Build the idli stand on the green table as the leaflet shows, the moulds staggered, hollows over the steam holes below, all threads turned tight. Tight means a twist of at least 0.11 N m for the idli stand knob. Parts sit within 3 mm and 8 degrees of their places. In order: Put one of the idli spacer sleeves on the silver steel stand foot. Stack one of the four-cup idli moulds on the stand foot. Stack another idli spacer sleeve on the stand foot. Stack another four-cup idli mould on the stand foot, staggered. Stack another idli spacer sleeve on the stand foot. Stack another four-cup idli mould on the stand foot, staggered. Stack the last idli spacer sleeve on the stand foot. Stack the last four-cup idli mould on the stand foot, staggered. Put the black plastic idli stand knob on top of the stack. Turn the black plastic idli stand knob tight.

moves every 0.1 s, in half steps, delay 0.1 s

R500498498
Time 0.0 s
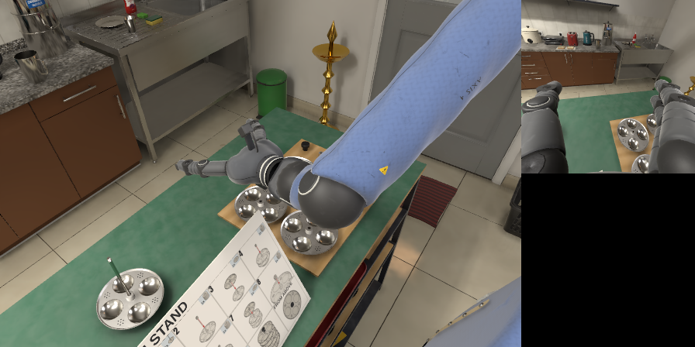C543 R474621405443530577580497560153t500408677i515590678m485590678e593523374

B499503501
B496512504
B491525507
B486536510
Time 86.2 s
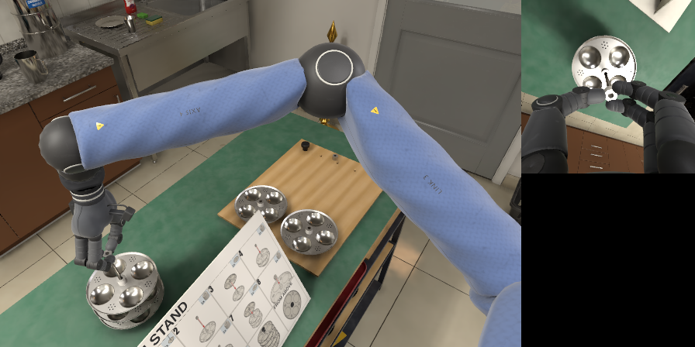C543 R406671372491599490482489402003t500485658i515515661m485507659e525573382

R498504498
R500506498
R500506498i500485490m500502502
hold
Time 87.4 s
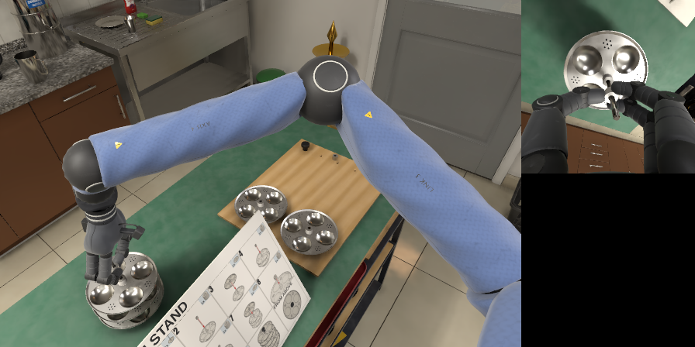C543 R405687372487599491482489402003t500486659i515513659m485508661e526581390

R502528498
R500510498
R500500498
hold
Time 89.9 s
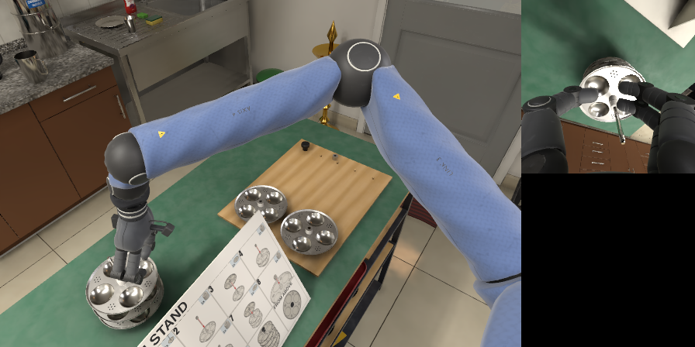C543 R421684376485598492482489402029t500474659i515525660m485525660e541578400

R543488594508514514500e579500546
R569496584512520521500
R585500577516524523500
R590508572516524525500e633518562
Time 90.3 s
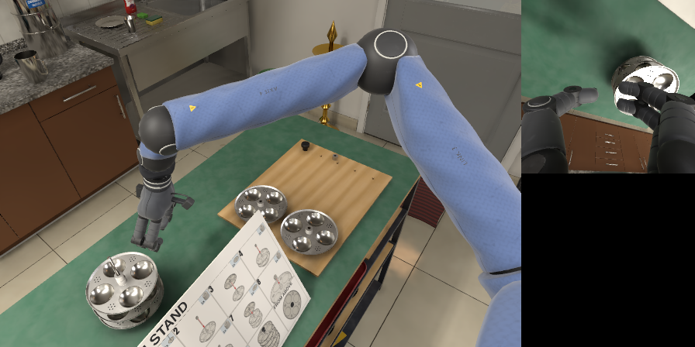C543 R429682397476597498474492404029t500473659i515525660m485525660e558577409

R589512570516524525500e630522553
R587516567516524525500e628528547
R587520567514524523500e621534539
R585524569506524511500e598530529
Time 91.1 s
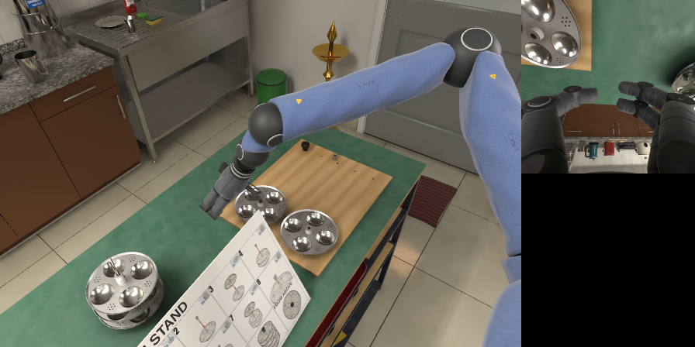C543 R465691428460590521443494418029t500473659i515525660m485525660e603586425

R578538570487524485500e532524512
R577544568488522486500e528528512
R572548562490518488500e526534513
R558548550493512493500e526532513
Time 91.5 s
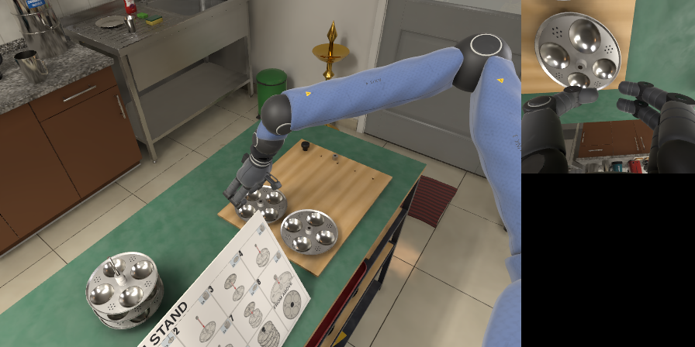C543 R483700443473595517430493429029t500473659i515525660m485525660e611591427

R542540535
R523524517
R509508504
hold
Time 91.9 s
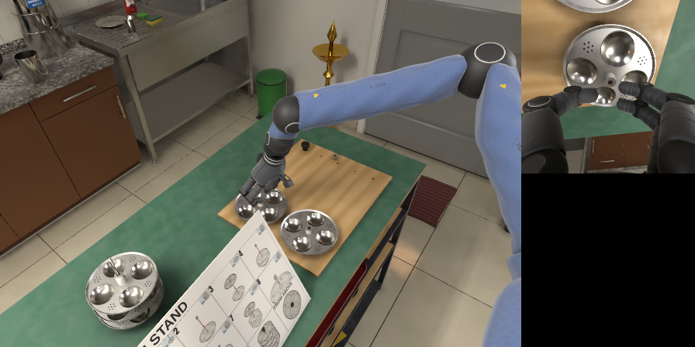C543 R492709452477596515426493433029t500473659i515525660m485525660e616596429

hold
hold
hold
hold
R498512491
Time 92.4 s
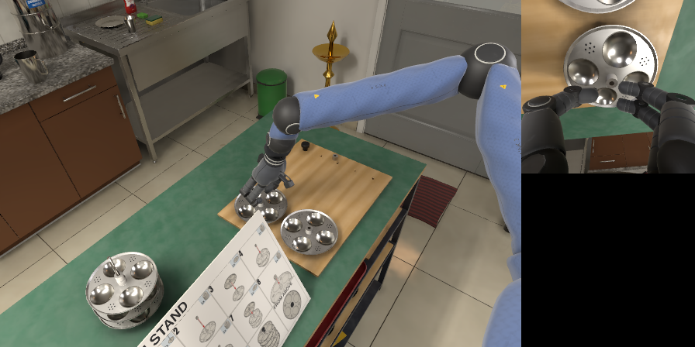C543 R493709452477596516426493433029t500473659i515525660m485525660e617596429

R496526487502500498500
R496534489
R497530493
R501520496
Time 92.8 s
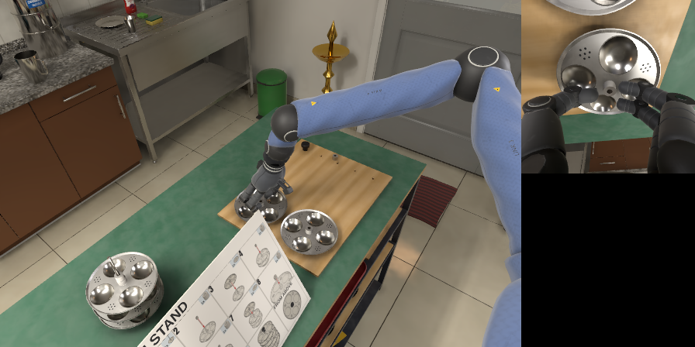C543 R492715451478596517426494433029t500473659i515525660m485525660e615598430

R501506496
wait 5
R498496498i500500501
hold
hold
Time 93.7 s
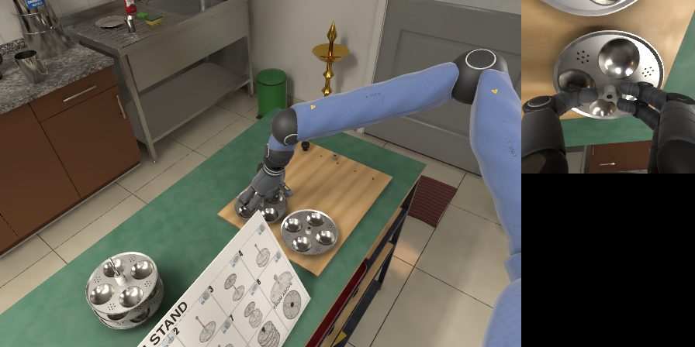C543 R492717450477596517426494433029t500474659i515524660m485525660e614600431

hold
Rt500504499i500496500m500496500
Rt500505500i500495500
Ri500495500m500496501
Rt500503500i500495500m500496500
Rt500503500i500495500m500495500
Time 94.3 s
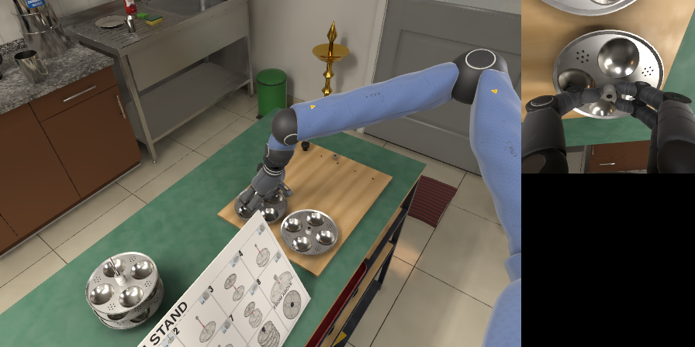C543 R492717450477596517426494433021t500478659i515520660m485521660e614600431

Rt500503500i500495500m500495500
Rt500504500i500495500m500495500
Rt500504500i500499500m500495500
Rt500499500m500495500
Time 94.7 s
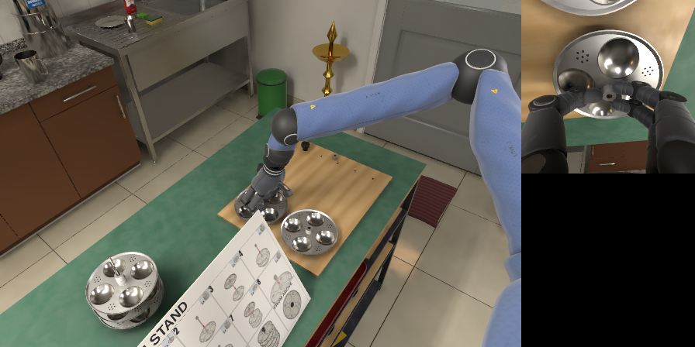C543 R492717450477596517426494433013t500481659i515516660m485516660e614600431

Rt500500499i500498499m500500499
Rt500506496i500494497m500496498
Rt500512493i500490495m500493495
Rt500511494m500493496
Rt500511494i500489495m500493497
Rt500512493i500488494m500492497
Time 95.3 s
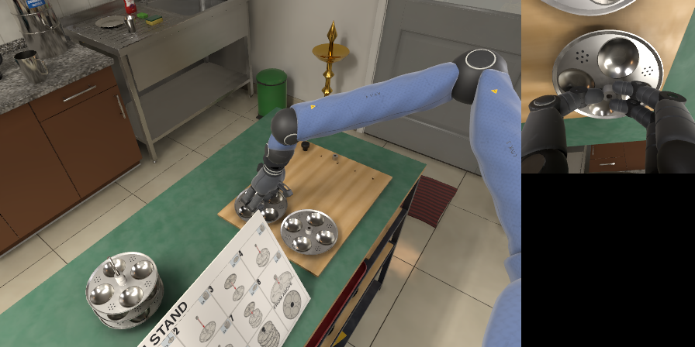C543 R492717450477596516426494433010t500482658i515516660m485513659e614600431

Rt500514492i500486493m500491496
hold
R498494498t500515491i500485492m500490495
R498480498e499488496
R499458496
R492430488
R481410480500498500500
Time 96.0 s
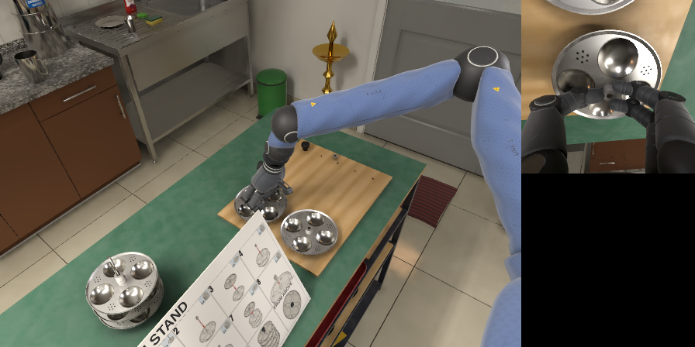C543 R492713450477596516426494433009t500483659i515516661m485513659e615597430

R462412462498486500500e477456483
R443424448498474500500
R430438438498468500500
R425446433498468500500e443476487
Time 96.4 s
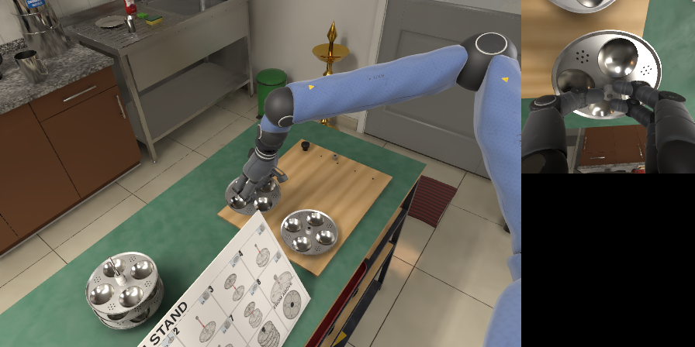C543 R485697444476596514433493426009t500483659i515516661m485513659e611588426

R424450431498468500500e440474484
R424450429498468500500e438474482
R426450429498468500500e438478482
R426450431498468502500e438478482
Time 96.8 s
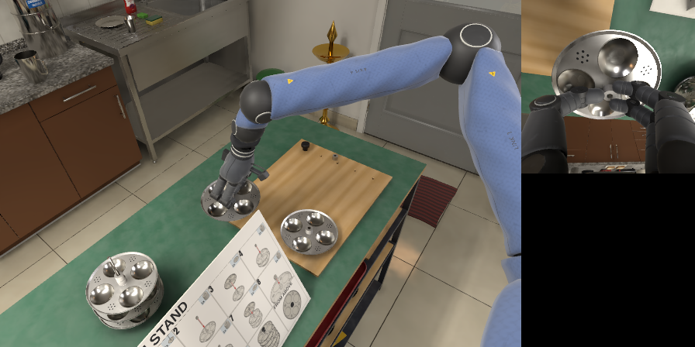C543 R469687430474596506452493413009t500483659i515516661m485513659e599582422

R426450431498468502500e437478480
R426452431498468500500e433480477
R424452431498468500500e430480472
R424452431496470501500e430480470
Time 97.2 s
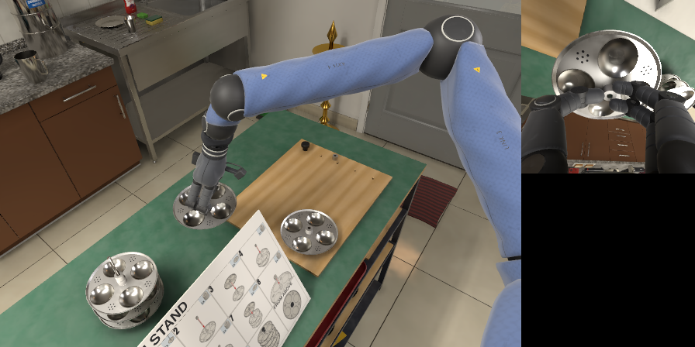C543 R453677415473596499473491404009t500483659i515516661m485513659e585576417

R424450431496470501500t500514492i500484490m500490495
R424452431498470502500
R422458428500472500500
R420468426500478500500e418488458
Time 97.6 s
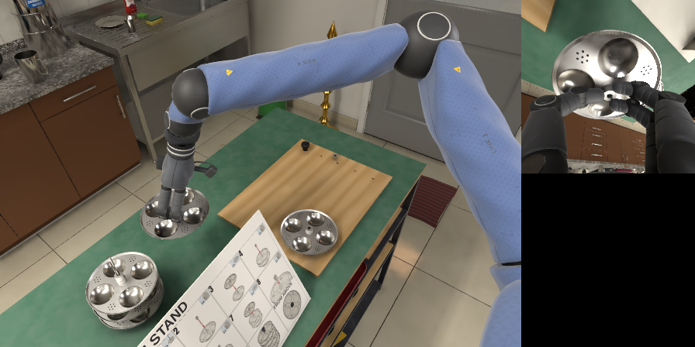C543 R437667401474596491495489401009t500483659i515516661m485513659e570571410

R419480423e418494458
R419490423500496502500e418502460
R419494423e418508460
R420498426e418512458
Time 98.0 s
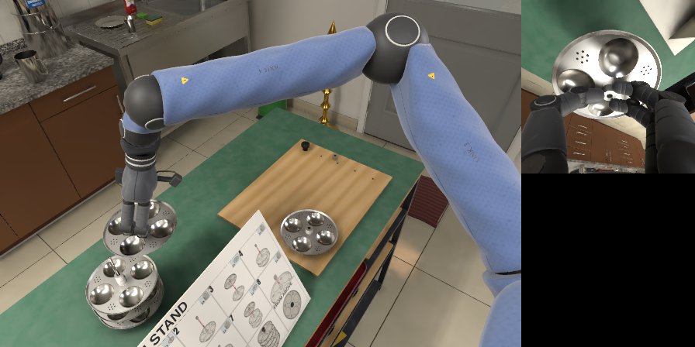C543 R420663386475596488505489401009t500483659i515516661m485513660e553569400

R437508437e433516467
R454516455e451520480
R476510477e473516493
R494502491e488510500
